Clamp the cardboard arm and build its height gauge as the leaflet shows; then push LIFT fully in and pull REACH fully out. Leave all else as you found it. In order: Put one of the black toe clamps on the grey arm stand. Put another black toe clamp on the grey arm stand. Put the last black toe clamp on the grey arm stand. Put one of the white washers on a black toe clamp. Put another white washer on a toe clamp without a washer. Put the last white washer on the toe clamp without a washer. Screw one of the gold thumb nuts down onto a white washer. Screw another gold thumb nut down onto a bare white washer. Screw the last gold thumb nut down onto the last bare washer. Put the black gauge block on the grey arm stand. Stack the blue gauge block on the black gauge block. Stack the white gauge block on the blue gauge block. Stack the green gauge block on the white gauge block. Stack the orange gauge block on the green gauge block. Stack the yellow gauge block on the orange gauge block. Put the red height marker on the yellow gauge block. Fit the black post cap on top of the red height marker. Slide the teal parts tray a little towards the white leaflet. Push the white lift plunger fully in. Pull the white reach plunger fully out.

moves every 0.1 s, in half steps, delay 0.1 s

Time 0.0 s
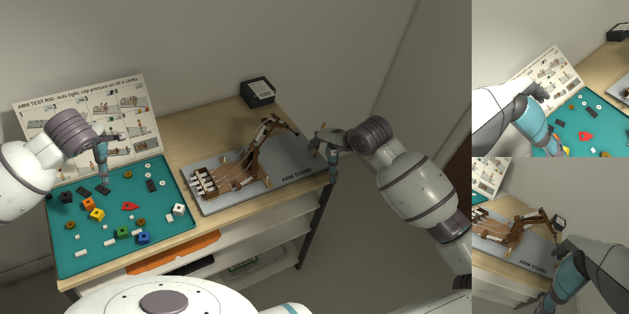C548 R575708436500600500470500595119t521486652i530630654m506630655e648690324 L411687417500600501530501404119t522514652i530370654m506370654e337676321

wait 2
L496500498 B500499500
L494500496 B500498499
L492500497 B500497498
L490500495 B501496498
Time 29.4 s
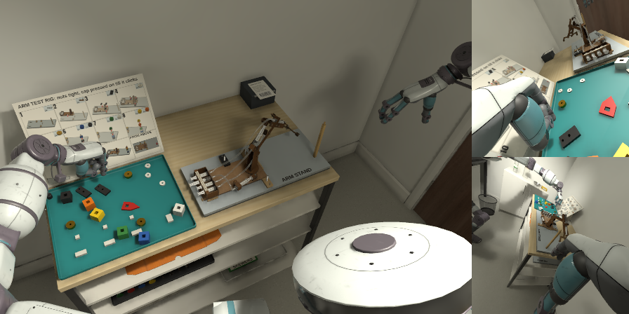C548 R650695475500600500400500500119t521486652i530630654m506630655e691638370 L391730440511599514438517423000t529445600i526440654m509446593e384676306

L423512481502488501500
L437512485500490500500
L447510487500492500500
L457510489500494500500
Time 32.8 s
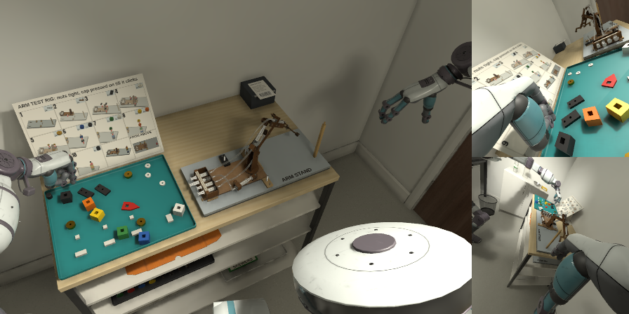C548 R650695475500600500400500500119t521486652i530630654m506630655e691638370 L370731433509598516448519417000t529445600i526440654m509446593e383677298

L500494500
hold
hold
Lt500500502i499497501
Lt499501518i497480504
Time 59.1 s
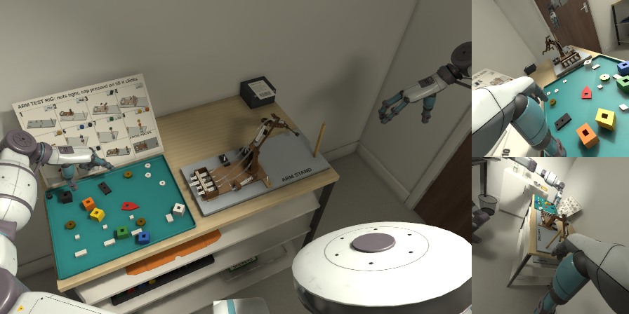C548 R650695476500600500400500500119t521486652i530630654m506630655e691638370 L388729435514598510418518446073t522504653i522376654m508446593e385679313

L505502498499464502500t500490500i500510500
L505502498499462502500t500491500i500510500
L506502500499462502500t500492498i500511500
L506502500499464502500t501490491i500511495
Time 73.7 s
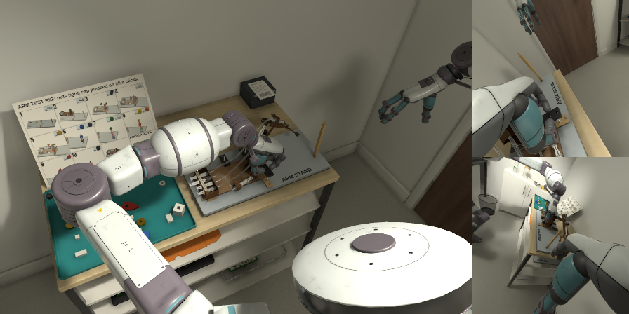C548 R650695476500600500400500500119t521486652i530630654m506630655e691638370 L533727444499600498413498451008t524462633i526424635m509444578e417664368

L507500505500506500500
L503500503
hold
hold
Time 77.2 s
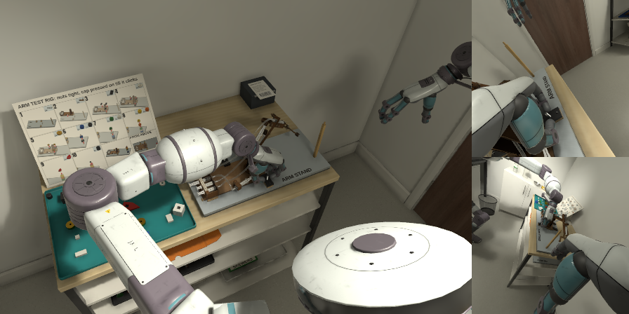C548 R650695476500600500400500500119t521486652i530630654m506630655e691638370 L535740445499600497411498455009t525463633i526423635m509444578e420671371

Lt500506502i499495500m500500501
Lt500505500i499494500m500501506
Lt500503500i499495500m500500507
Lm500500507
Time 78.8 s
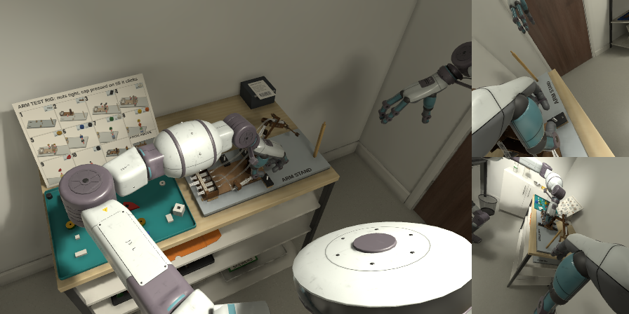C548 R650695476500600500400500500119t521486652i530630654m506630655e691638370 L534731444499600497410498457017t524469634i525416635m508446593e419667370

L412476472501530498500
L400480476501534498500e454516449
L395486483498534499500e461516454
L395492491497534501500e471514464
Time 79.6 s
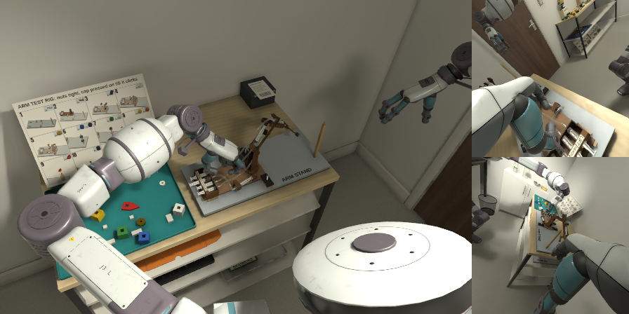C548 R650695476500600500400500500119t521486652i530630654m506630655e691638370 L493725438500600500400500502018t524469634i525416635m508445593e403673351

L394514510497534501500e501510503
L397520514497534501500e504510506
L401522515499534502500e507506509
L410528513499530502500e509508515
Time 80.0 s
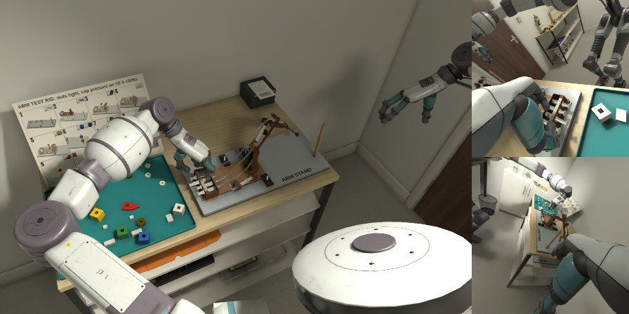C548 R650695476500600500400500500119t521486652i530630654m506630655e691638370 L470727440501600501404500528018t524469634i525416635m508445593e402675350

L421526513499526502500e510508513
L433528509499524502500e510508513
L445526508501520503500
L456524506500516504500
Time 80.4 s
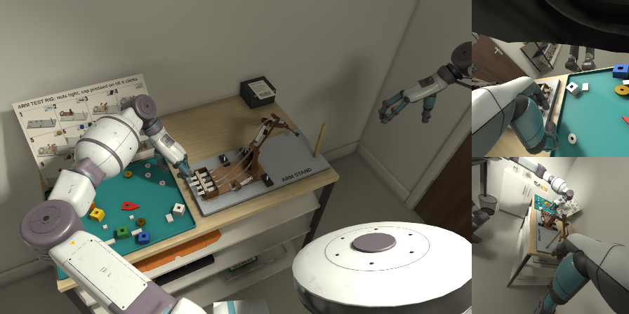C548 R650695476500600500400500500119t521486652i530630654m506630655e691638370 L453733442502600501412501547018t524469634i525416635m508445593e403677352

L468520504498512504500
L477518503499510502500
L484514502
L489508500499504502500
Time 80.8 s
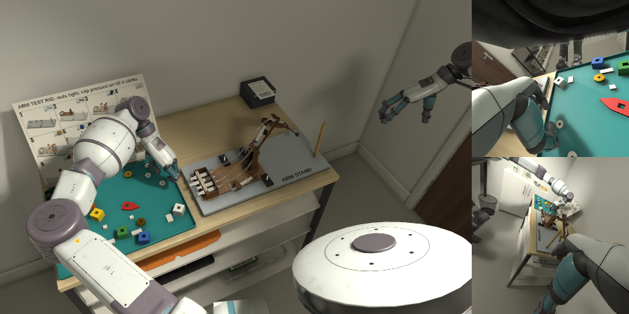C548 R650695476500600500400500500119t521486652i530630654m506630655e691638370 L445737443501600501417500556018t524469634i525416635m508445593e405679354

L494504500
hold
hold
hold
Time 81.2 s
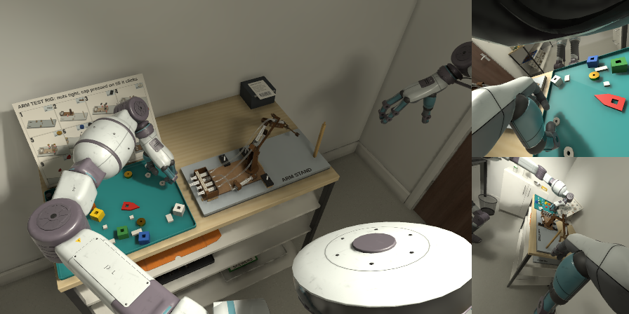C548 R650695476500600500400500500119t521486652i530630654m506630655e691638370 L444738443500600501418500557018t524469634i525416635m508445593e405679354

hold
L500516500
L500532500
L500536500
L500528500e501504503
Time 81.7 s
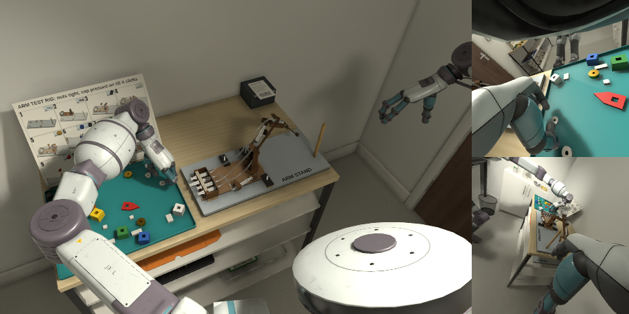C548 R650695475500600500400500500119t521486652i530630654m506630655e691638370 L444742443500600501418500557018t524469634i525416635m508445593e405681355

L500522500
L500514500
hold
L500502500
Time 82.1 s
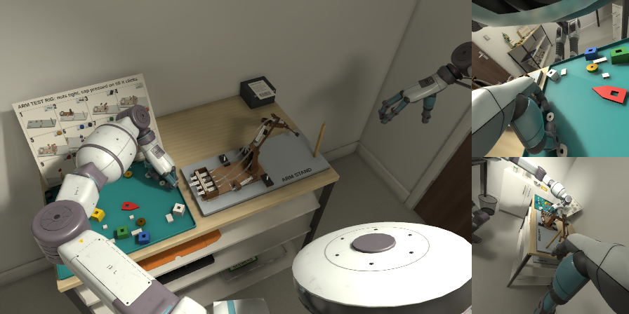C548 R650695476500600500400500500119t521486652i530630654m506630655e691638370 L444747443500600501418500557018t524469634i525416635m508445593e405682355

Lt500498500i500502500
Lt500495500i501505500
hold
Li501505500
Li500505500
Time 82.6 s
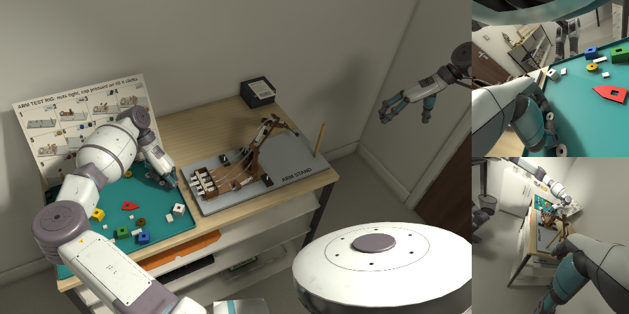C548 R650695476500600500400500500119t521486652i530630654m506630655e691638370 L444747443500600501418500557011t525464634i526420635m508445593e405682355

Lt499499499i500505500
Lt499498499i500505500
Lt500497500i501505500
Lt500497500i500505500
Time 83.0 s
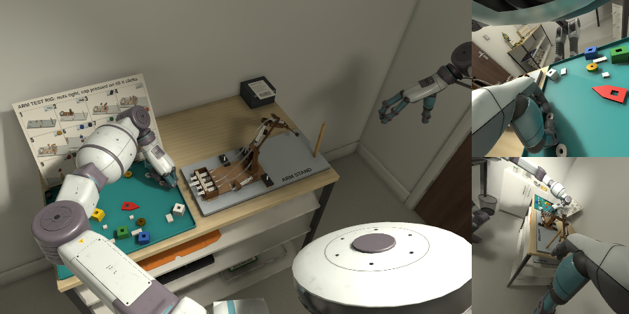C548 R650695476500600500400500500119t521486652i530630654m506630655e691638370 L444747443500600501418500557006t524462633i527426635m509445593e405682355

Lt500501500i500502500
Lt500498499i500502499m500500499
Lt501497499i501503498m500500497
Lt501495499i501504498m500501496
Lm500500496
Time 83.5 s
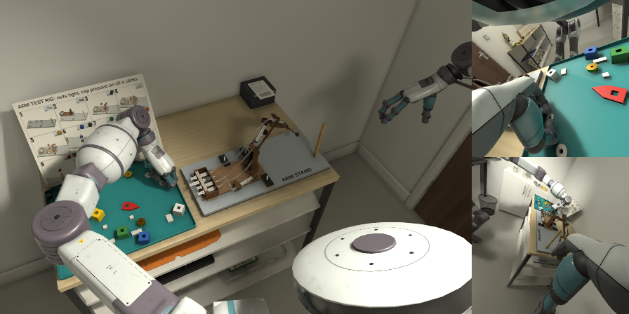C548 R650695476500600500400500500119t521486652i530630654m506630655e691638370 L444747443500600501418500557005t524462633i527428635m509445592e405682355

Lm500500497
L500496500m500500497
L500490500t501495498i501504498m500500497
L500484500t501494498i501506498m500500497
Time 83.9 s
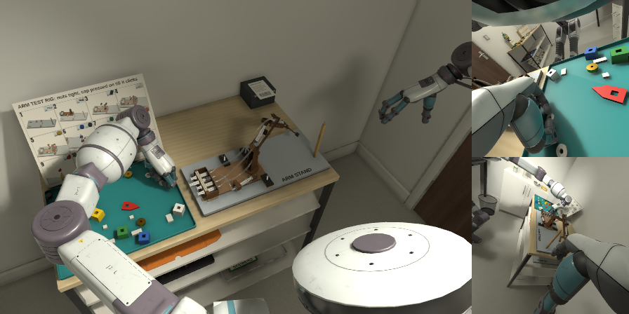C548 R650695476500600500400500500119t521486652i530630654m506630655e691638370 L444747443500600501418500557004t524461633i527428635m509446587e405682355

L500482500
L500478500t501492497i501507497m500500497
L500476500
L500476500t501491496i501508496m500499497
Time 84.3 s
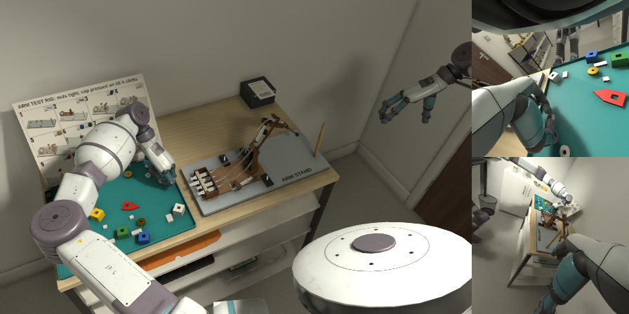C548 R650695476500600500400500500119t521486652i530630654m506630655e691638370 L444743443500600501418500557004t524461634i527428636m509446584e405681354

L500480500
L500488500t501489496i501509496m500499498
hold
hold
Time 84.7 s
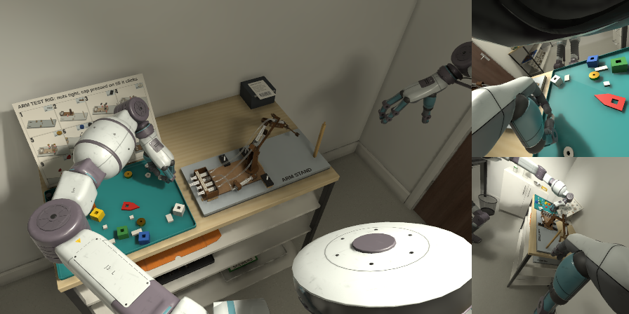C548 R650695476500600500400500500119t521486652i530630654m506630655e691638370 L444738443500600501418500557004t524461634i527428636m509445581e405680354

Li502510495m500500498
Lt502492497i502509496
Lt501496499i501504499
Lt500502503i499493503m500501510
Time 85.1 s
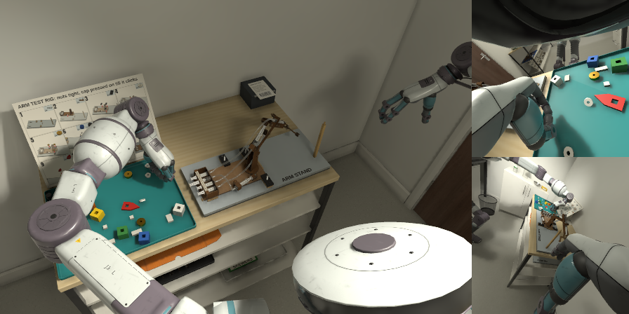C548 R650695476500600500400500500119t521486652i530630654m506630655e691638371 L444739443500600501418500557000t525453631i528436633m509444579e405680354

Lt499506502i498489502
Lt500510502i498486502
Lt500511501i498488501m500500507
Lt500511500i498489500
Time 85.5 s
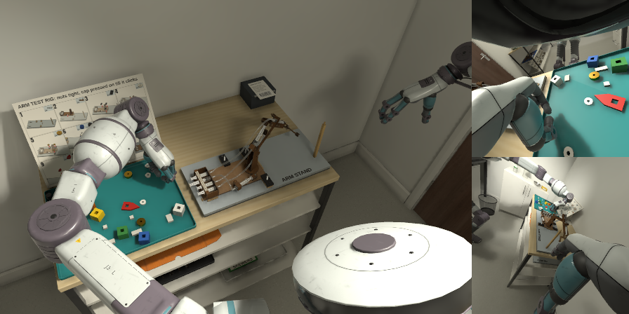C548 R650695476500600500400500500119t521486652i530630654m506630655e691638370 L444739443500600501418500557001t524458633i527426635m509446588e405680354

Lm500500503
hold
Li500499500
hold
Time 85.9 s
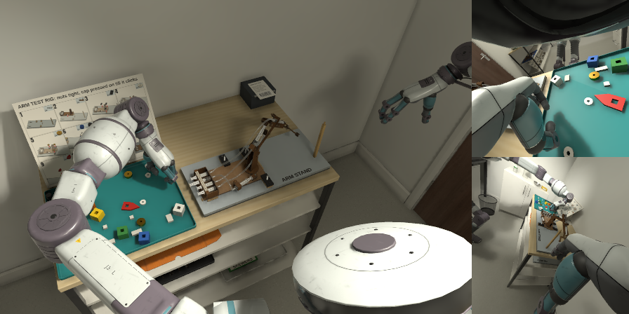C548 R650695476500600500400500500119t521486652i530630654m506630655e691638370 L444739443500600501418500557017t524468633i525415635m509446593e405680354

hold
L485496479500494500500e481492473
L469494455500484500500e461490443
L458492439501478498500
L456494434501476498500
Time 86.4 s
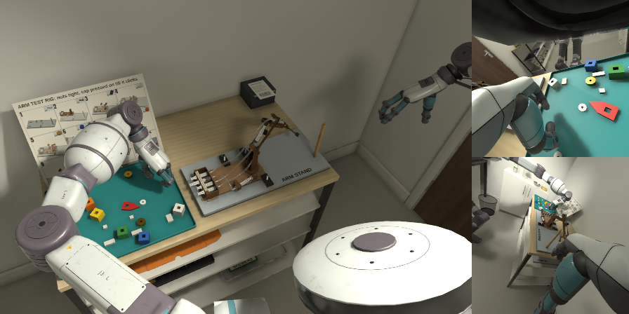C548 R650695476500600500400500500119t521486652i530630654m506630655e691638371 L440738437500600501414499551017t524468633i525415635m509446593e401678349

L461496443501480498500
L471498455500484500500
L482504471498488499500
L486506481498492499500
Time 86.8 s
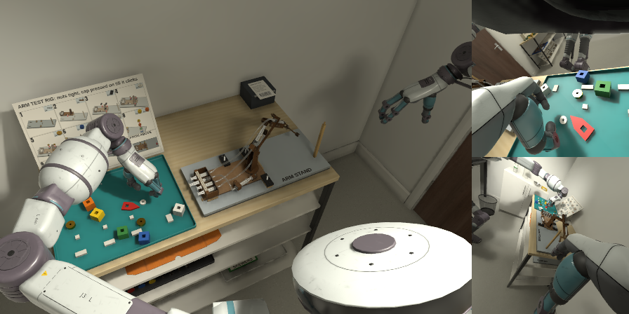C548 R650695475500600500400500500119t521486652i530630654m506630655e691638370 L432737426500600502407499538017t524468633i525415635m509446593e392678332

L490506487
L493506491500498500500
hold
L499502497500498500500
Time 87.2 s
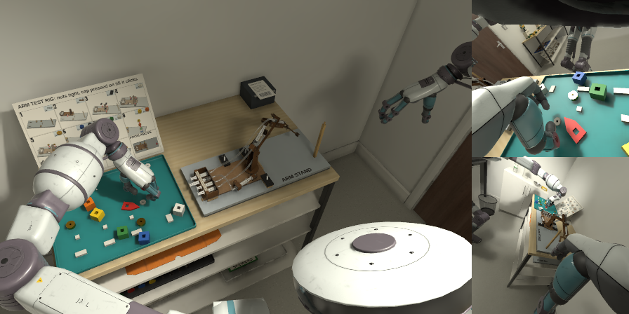C548 R650695476500600500400500500119t521486652i530630654m506630655e691638371 L430738423500600501406499535017t524468633i525415635m509446593e390679328

hold
hold
hold
L500516500
L500532500e501502503
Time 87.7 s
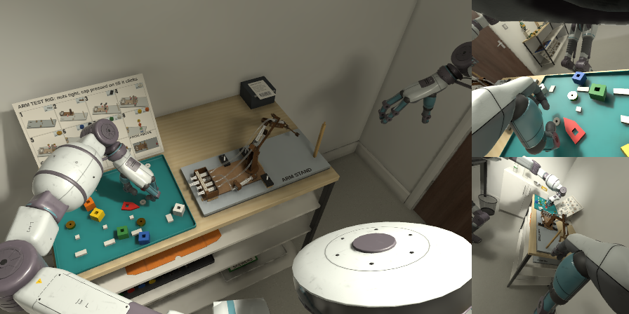C548 R650695476500600500400500500119t521486652i530630654m506630655e691638370 L430738423500600501406499534017t524468633i525415635m509446593e390679327

L500534500
L500526500
L501522498
L500516500
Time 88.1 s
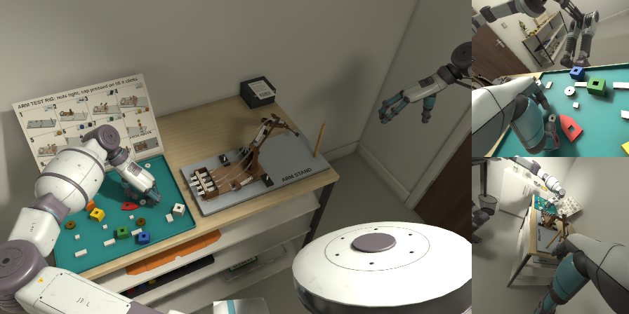C548 R650695476500600500400500500119t521486652i530630654m506630655e691638371 L430745423500600501406500534017t524468633i525415635m509446593e390680328

L500508500
hold
Lt500499500i500502500
Lt500495500i500505500
hold
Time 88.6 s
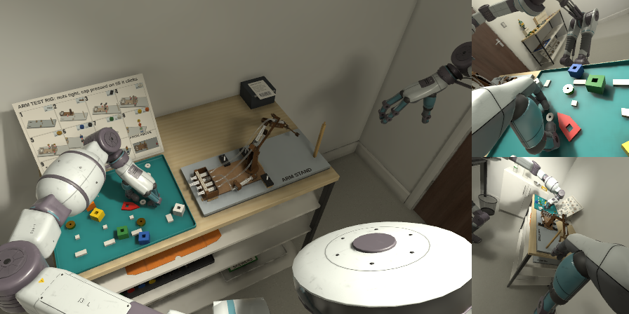C548 R650695476500600500400500500119t521486652i530630654m506630655e691638370 L430747423500600501406499534017t524468633i525416635m509446593e390681328

Li501505500
Li501505500
Lt500499500i501505500
Lt500498500i500505500
